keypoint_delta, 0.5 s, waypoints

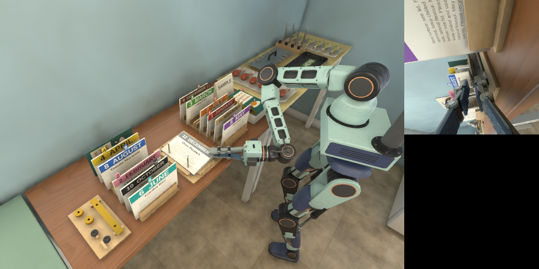R 68 711 636, -99 9 8, 10 99 11, 13. Base. Camera 744, 2 69 72, 100 -2 0

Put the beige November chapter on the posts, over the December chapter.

R560491520501503477499493483 B500500500
